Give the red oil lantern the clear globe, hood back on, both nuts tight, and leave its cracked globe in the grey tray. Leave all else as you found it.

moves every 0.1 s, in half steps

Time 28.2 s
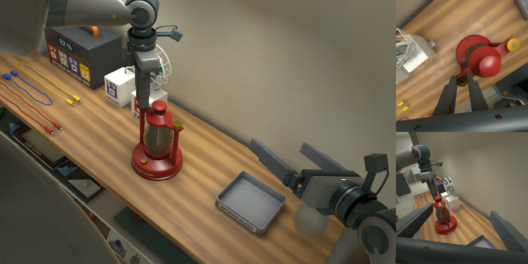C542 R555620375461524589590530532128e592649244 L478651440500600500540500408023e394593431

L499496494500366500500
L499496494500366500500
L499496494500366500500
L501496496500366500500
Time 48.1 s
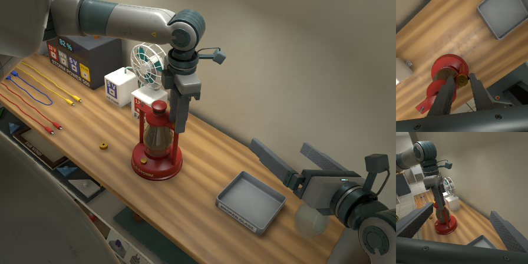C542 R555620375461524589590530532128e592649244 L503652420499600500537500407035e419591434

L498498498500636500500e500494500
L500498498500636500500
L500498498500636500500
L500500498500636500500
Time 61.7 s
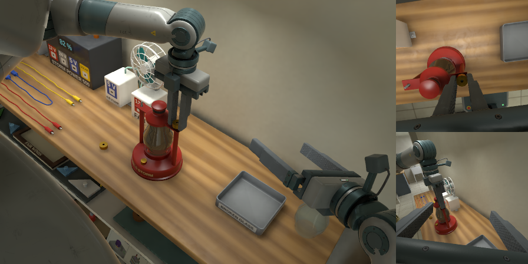C542 R555620375461524589590530532128e592649244 L503651420500600500579500439023e419591434

L498494498500366500500
L498494498500366500500e500502500
L498492500500370500500
L498492500500406500500
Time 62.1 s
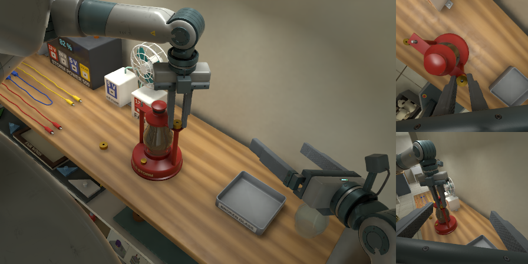C542 R555620375461524589590530532128e592649244 L503651420500600499596500527023e419592433

hold
L498494498
hold
hold
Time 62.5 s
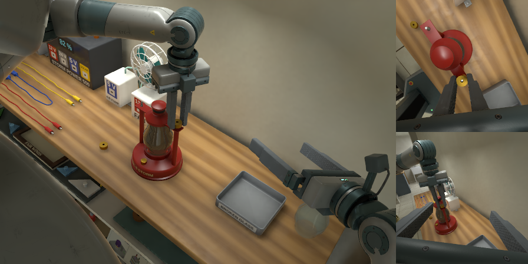C542 R555620375461524589590530532128e592649244 L503651420501600499588500547023e419592433

hold
hold
L498494498
L498486498
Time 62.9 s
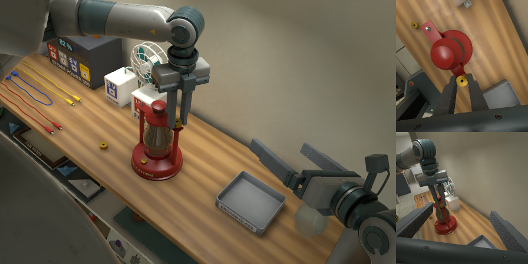C542 R555620375461524589590530532128e592649244 L503650420500600499589500547023e419592433

L498472498
L498460498
L491446498500502500500
L480438500500506500500
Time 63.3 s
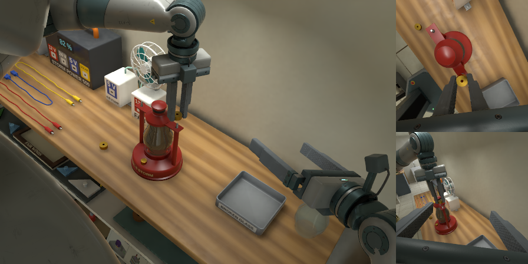C542 R555620375461524589590530532128e592649244 L503645420500600500589500546023e419589434

L458438502500510500500
L432448505500512500500
L403466506500516500500
L381482508500518500500
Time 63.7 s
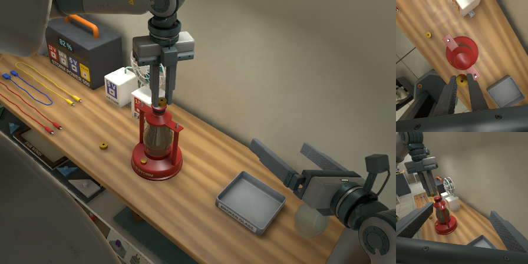C542 R555620375460524589590530532128e592649244 L490635421501600500592499538023e409584434

L367492509500518502500e375492483
L365498509500518502500e371494473
L371508508498518502500e372498467
L381520506498518502500
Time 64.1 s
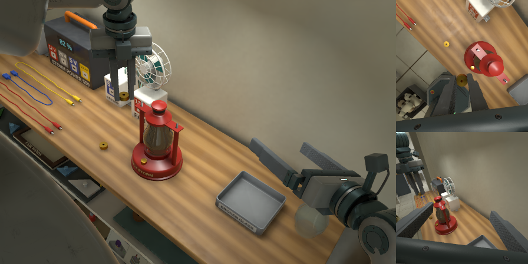C542 R555620375460524589590530532128e592649244 L469635423501600500596499529023e385583429

L401546504500518502500
L425570504500518500500
L451598501500518500500
L471616499500518500500
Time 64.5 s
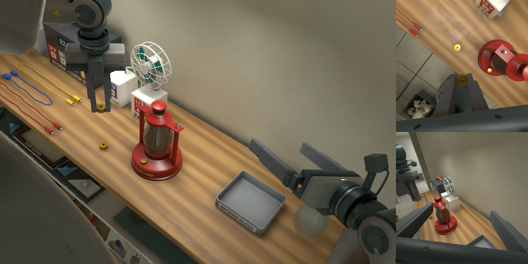C542 R555620375461524589590530532128e592649244 L453649424500600499599500516023e369587423

L486628499500518500500
L491632498500518500500
L494632499502518500500
L493630497502518500500e508540499
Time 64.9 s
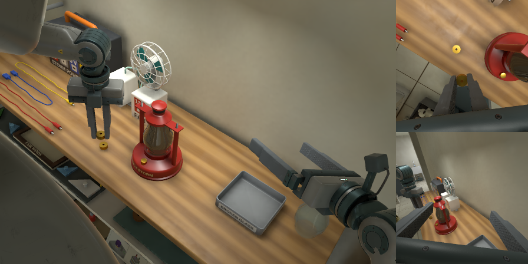C542 R555620375461524589590530532128e592649244 L452671424500600499600500507023e367595421

L496622499502516500500e510538500
L498610498502514498500e512536500
L500586498502510498500
L500564498502506500500
